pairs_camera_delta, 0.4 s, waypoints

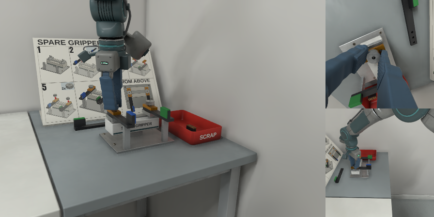R -131 -14 719, -2 92 38, 14 -38 92, 24. Base. Camera 280, 3 -96 -26

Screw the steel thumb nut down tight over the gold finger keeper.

position x=+8 y=+2 z=-6 rotation rx=-1.7 ry=+50.1 rz=+13.8 grip=-24 | base forward=+0 left=+0 turn_left=+0.0
